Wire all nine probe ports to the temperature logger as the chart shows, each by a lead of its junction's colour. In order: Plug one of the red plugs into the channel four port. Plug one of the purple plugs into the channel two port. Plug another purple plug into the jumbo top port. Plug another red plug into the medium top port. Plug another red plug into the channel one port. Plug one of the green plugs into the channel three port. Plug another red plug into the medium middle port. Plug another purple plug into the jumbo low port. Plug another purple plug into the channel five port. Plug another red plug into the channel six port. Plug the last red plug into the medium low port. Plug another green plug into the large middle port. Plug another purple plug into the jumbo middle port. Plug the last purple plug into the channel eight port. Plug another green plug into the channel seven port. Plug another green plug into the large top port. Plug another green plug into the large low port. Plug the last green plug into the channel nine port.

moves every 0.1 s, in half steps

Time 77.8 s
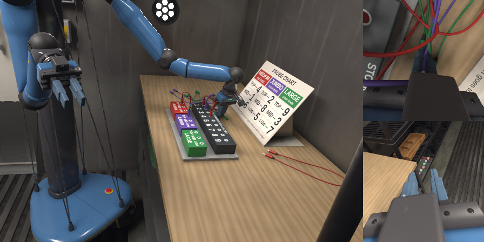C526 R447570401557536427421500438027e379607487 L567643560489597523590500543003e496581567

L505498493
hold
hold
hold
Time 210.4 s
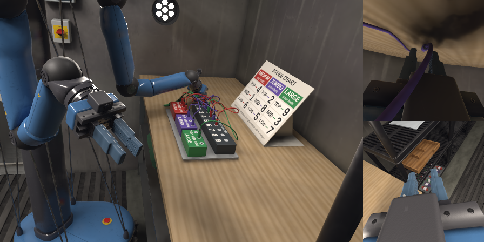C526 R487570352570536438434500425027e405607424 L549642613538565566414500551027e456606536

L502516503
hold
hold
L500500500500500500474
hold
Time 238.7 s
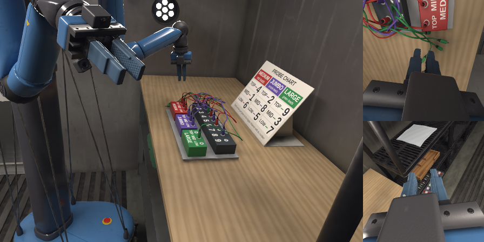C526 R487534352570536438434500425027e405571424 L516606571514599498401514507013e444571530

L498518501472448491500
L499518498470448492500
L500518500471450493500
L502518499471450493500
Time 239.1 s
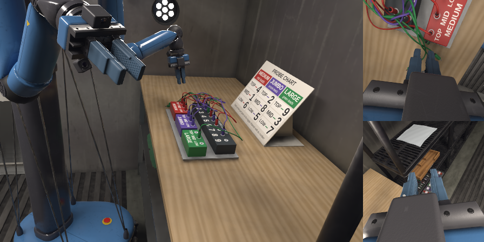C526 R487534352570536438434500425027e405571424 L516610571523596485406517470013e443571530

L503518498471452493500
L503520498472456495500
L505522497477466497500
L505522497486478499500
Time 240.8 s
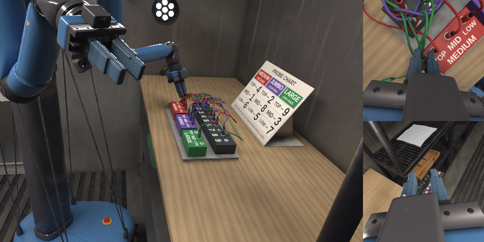C526 R487534352570536438434500425027e405571424 L520626568536589473428508431012e441571528

hold
L501508497500500500488
hold
hold
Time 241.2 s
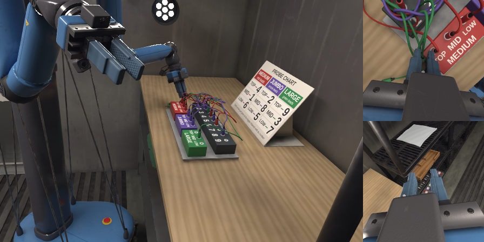C526 R487534352570536438434500425027e405571424 L520626568537589473428509431012e441571528

hold
hold
hold
hold
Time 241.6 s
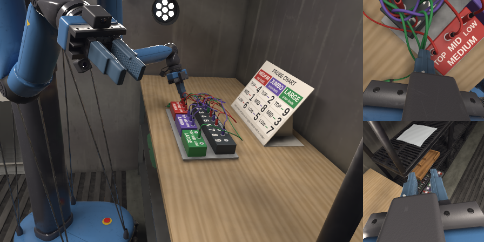C526 R487534352570537438434500425027e405571424 L520627568537589473428508431000e441571528

hold
hold
hold
hold
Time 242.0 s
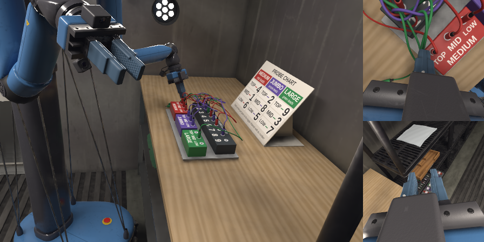C526 R487534351570536438434500425027e405571424 L520627568537589473428509431000e441571528

hold
L501500502500502500510
hold
L501500502500500500500
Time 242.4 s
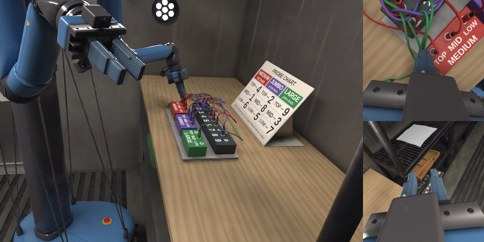C526 R487534352570536438434500425027e405571424 L520627568536589473428508431000e442571528

hold
L503500498
L506502494
L507504492
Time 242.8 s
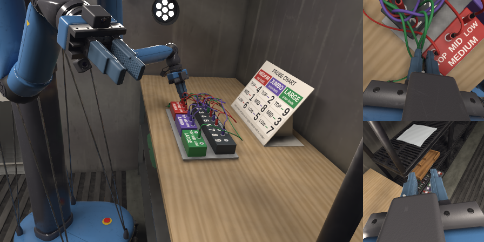C526 R487534352570536438434500425027e405571424 L521627568536589473428509431010e442571528

L507504492
hold
hold
hold
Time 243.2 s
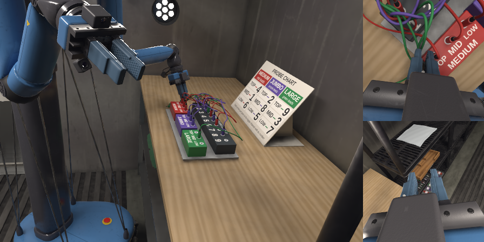C526 R487534352570536438434500425027e405571424 L522628567536589473428508431010e442571528

hold
hold
hold
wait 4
L499498503
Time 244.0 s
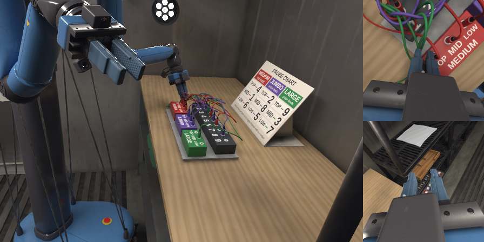C526 R487534352570536438434500425027e405571424 L522628567536589473428508431010e442571528

L497496506
L499496507
L502498503
L503500501
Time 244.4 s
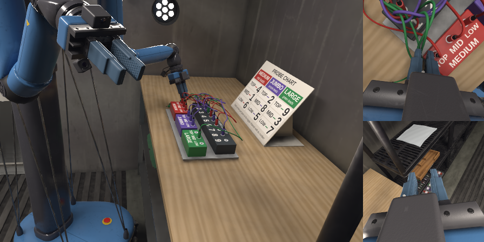C526 R487534351570536438434500425027e405571424 L522627568537589473428509431010e442571529

L505500497
L508502493
L508502491
L507500492
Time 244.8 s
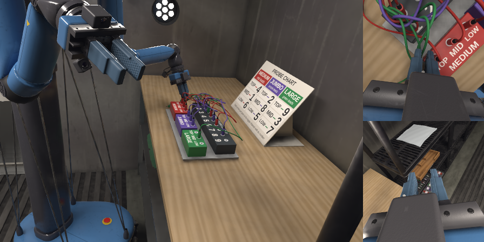C526 R487534352570536438434500425027e405571424 L523628567536589473428508431010e442571529

L504500495
hold
hold
hold
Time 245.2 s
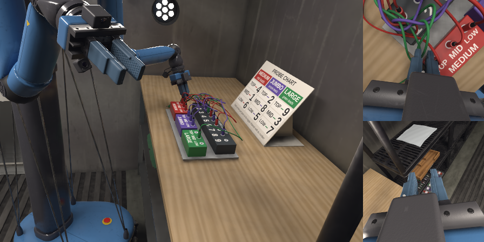C526 R487534352570536438434500425027e405571424 L524628566536589473428508431010e442571529

L500500500500500500490
hold
L503500501
hold
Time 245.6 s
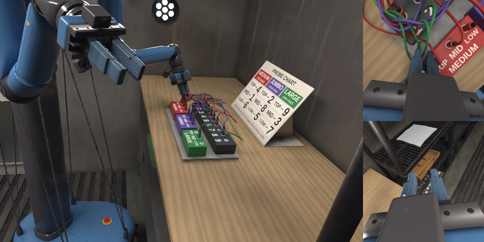C526 R487534352570536438434500425027e405571424 L524628566536589473428508431010e443571529

hold
hold
hold
hold
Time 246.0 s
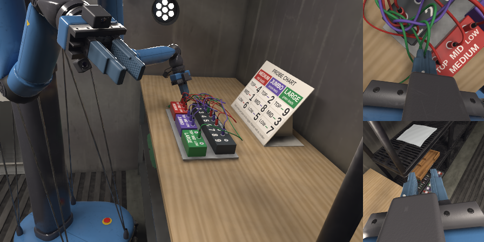C526 R487534352570536438434500425027e405571424 L524628566536589473428508431003e443571529

L493490499
L487478501
L481462504
L482450508
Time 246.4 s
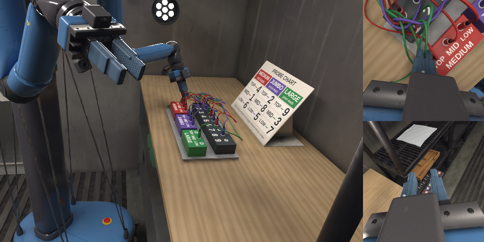C526 R487534352570536438434500425027e405571424 L522623566537589473428509431003e441571528

L490438515501502502500
L503432521505508504500
L523448533516520512500
L540474542526532517500
